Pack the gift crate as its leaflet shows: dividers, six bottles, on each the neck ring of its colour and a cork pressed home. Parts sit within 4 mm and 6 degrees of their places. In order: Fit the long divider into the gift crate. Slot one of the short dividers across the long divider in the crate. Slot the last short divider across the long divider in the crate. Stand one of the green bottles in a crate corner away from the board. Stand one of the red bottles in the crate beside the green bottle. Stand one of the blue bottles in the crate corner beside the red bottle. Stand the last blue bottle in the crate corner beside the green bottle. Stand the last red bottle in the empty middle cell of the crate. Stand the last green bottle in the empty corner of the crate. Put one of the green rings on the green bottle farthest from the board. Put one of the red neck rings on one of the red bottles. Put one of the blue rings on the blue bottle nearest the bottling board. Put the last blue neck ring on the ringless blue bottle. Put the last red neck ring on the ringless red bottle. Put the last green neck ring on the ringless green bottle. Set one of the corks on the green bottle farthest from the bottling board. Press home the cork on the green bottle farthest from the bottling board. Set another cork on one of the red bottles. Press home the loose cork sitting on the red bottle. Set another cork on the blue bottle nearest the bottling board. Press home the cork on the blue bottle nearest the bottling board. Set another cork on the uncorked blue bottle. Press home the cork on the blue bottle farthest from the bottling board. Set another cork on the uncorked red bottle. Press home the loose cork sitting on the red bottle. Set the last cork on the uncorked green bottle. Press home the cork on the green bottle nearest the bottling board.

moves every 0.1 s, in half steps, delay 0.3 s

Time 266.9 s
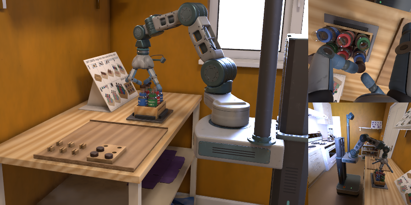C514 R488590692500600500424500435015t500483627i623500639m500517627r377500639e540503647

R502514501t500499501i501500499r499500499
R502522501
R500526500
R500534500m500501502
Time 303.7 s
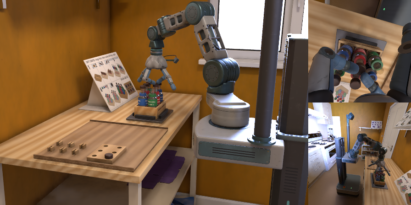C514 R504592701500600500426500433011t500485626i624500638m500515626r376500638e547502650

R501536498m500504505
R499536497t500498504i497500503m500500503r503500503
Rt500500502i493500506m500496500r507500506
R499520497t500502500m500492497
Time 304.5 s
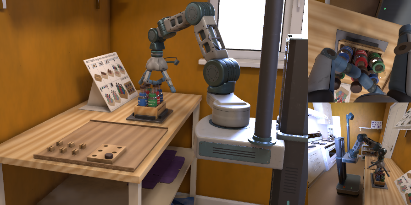C514 R504594702500600500426500433000t500490620i618500643m500509619r382500643e547502650

Ri508500493r492500494
hold
hold
R500482496t500493500m500508500
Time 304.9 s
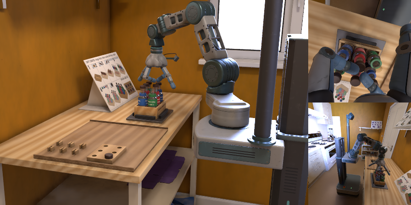C514 R504590701500600499426500433010t500485627i621500640m500514626r378500640e548501649

R496464487t500488500m500513500
R489462456
R478474424
R473490403
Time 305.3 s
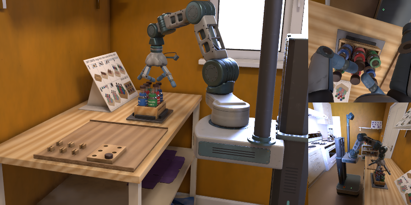C514 R504587700500600499426500433020t500480627i624500638m500519627r376500638e548501649

R471502393
R470508391
R468510390
R468514390
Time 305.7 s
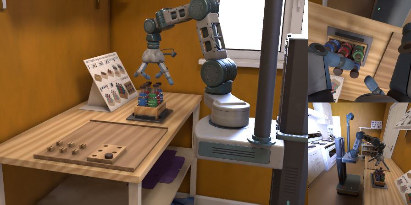C514 R499583684500600500426500433037t500472627i624500638m500528627r376500638e550497640

R468514390
R470516391
R470516391
R470518391
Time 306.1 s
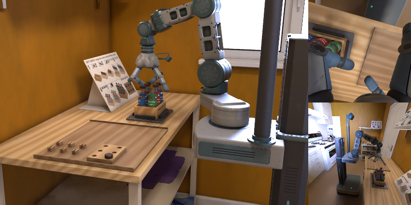C514 R492585661500600500426500433037t500472627i624500638m500528627r376500638e552494630

R469518392
R469520392
R469520392
R470520391e466502483
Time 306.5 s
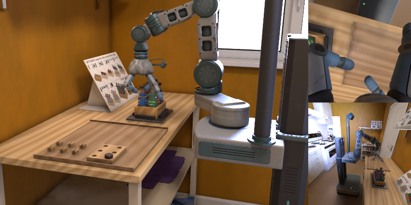C514 R486589638500600500426500433037t500472627i624500638m500528627r376500638e550493623

R470520391
R471520393
R468520390
R470520391
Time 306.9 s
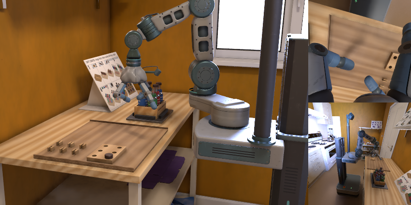C514 R480593615501600500426501433037t500472627i624500638m500528627r376500638e544493619

R470520391
R469520392
R469522392
R471522393
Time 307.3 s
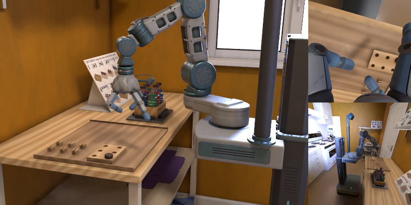C514 R473597592500600500426501433037t500472627i624500638m500528627r376500638e533494611

R471524393
R472530401
R476536414
R484538443
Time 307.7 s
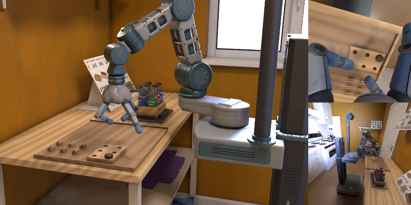C514 R467602569501600500426501433037t500472627i624500638m500528627r376500638e521496599

R491532469
R496520489
hold
hold
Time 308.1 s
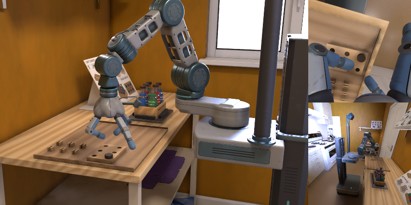C514 R463610553501600501426501433037t500472627i624500638m500528627r376500638e510500586

hold
R499516502
R499534502
R499550502
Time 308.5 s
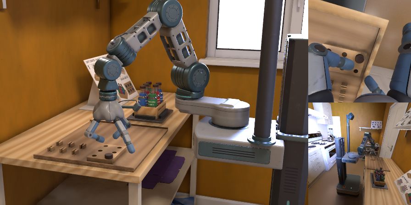C514 R462611552500600500426500433037t500472627i624500638m500528627r376500638e509501584

R500558500
R500550500
R500536500
R500524500
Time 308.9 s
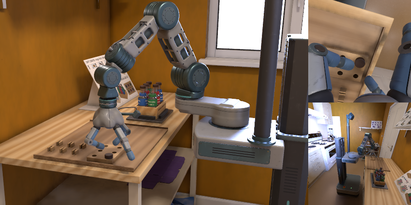C514 R462619553500600500426500433037t500472627i624500638m500528627r376500638e506503582

R500518500
R500510500
hold
hold
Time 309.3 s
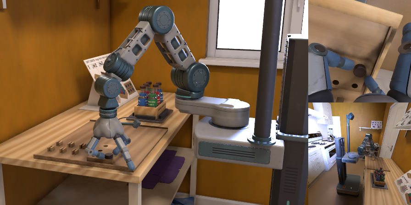C514 R462627552500600500426500433037t500472627i624500638m500528627r376500638e501507579

Rt500505500m500495500
hold
R500502500
Rt500504501m500496501
Rt500504501m500496501
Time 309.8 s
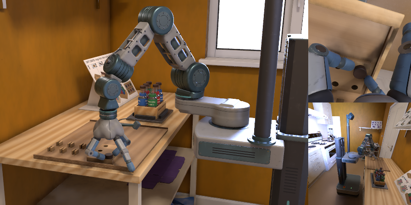C514 R462627553500600500426500433032t500475627i624500638m500526627r376500638e501507579

Rt500499500m500500501
Rt500500499i499500501m500498498r501500501
Rt500502497i497500503m500496496r505500504
Ri494500505m500495496r507500506
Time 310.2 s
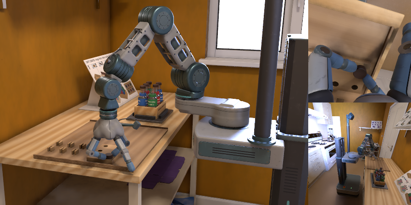C514 R462627552500600500426500433025t500479628i624500638m500523628r376500638e501507579

Rt500503498i493500505r507500506
R500498500i493500505r507500505
R500494500i493500505r507500505
R500488500i494500504r507500505
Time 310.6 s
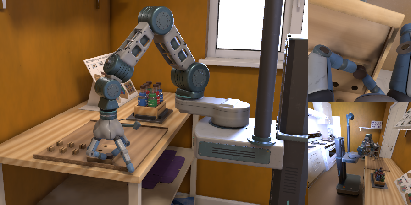C514 R462628553500600500426500433024t500479626i620500641m500522626r381500643e501507579

R500482500i494500504r507500505
R501472503i494500504r507500505
R501458507r507500504
R509448527i495500503r505500503
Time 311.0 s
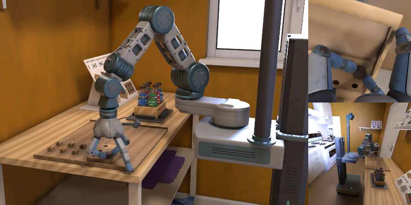C514 R462626552500600500426500433024t500479626i612500647m500522626r388500648e502507579

R516440557500498500500i495500503
R523442583r504500502
R527450597i496500503
R529458602i496500503
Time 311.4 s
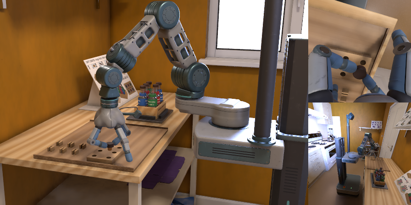C514 R463617556500600500426500432024t500479626i606500651m500522626r396500653e506503584

R528462604i495500503r503500501
R527464606
R528464604i497500501r503500501
R528464604
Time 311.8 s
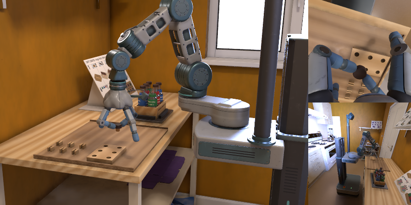C514 R469606577500600500427499432024t500479626i601500654m500522626r399500654e519497599

R530464605e561496551
R530464605501498498500
R530464605
R526466603
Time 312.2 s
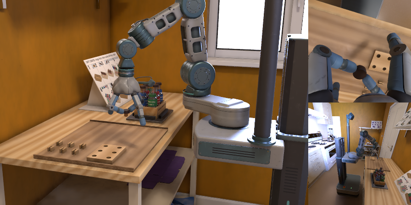C514 R475598599500600499427499432024t500479626i597500656m500522626r402500656e533494611

R528466604502500501500
R529464607
R530466605
R528470604
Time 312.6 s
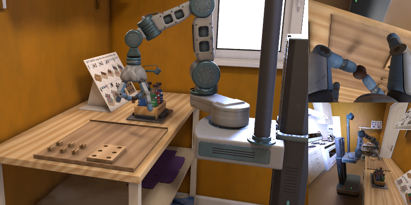C514 R481591621500600499428499431024t500479626i597500656m500522626r403500656e545494619

R527474606
R528478608
R530482609501498498500
R530486609
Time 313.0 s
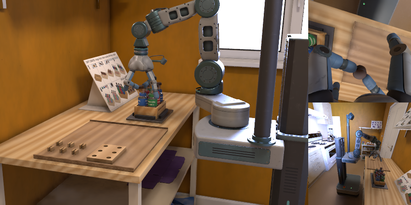C514 R487584643499600499428499431024t500479626i597500656m500522626r403500656e552493623

R530490609
R530492605
R528494599
R523506583
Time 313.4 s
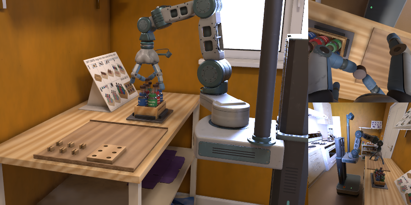C514 R494580666500600499429499430024t500479626i597500656m500522626r403500656e552494629

R515526559
R507540535
R504542513
R501532503502498501500
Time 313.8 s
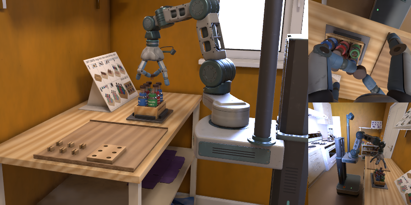C514 R499581686500600499428499430024t500479626i597500656m500522626r403500656e550496638

R499516497
R499504497502500501500
hold
hold
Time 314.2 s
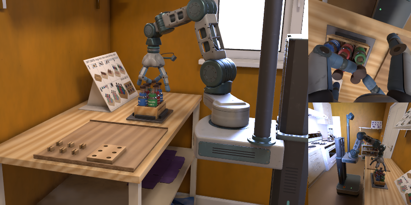C514 R500588689500600499429499430024t500479626i597500656m500522626r403500656e548498642

R499502502
R500504500
R500508500
R500510500
R500512500
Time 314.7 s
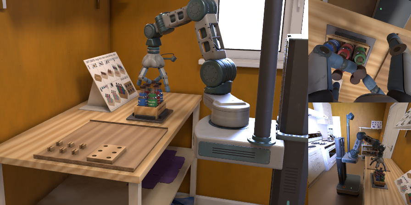C514 R500589689500600500429500430024t500479626i597500656m500522626r403500656e548498641

R500512500
R501512498
R500512500
R500510500
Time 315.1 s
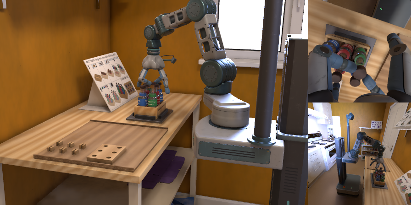C514 R500591689500600500429500430024t500479626i597500656m500522626r403500656e548498642

R500510500
R500512500
R500512500
hold
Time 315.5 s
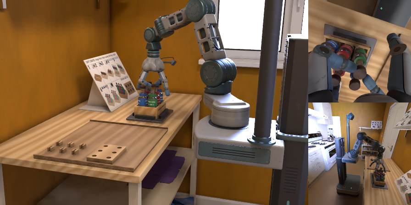C514 R500593689500600500429500430024t500479626i597500656m500522626r403500656e547499643

hold
hold
Rt500501499m500498499
Rt500499500m500501500
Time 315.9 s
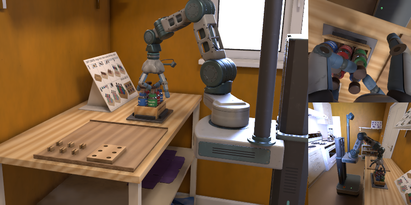C514 R500595689500600500429500430024t500479626i597500656m500522626r403500656e547499643

Rt500498500m500503500
Rt500498500
Rt500498500
hold
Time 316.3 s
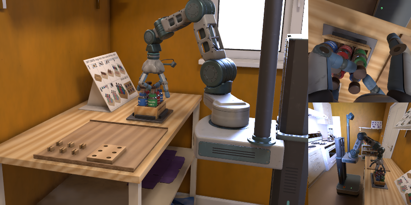C514 R500595689500600500429500430025t500478626i597500656m500522626r403500656e547499643

R500488500t500499501i512500493m500501501r488500493
R500470500t500499501i515500492r485500492
R500468500t500499501i519500488m500501501r481500488
R500484500i515500490r485500489
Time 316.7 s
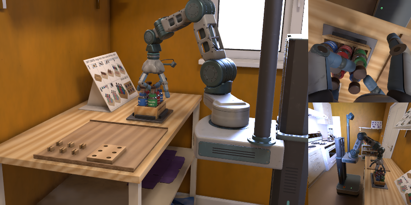C514 R500595689500600500429500430030t500476626i597500656m500525626r403500656e547499643

Ri511500492r489500491
R500500500i507500494r493500494
Rt500501500i504500496m500499500r495500496
Rt500505500m500495500r497500498
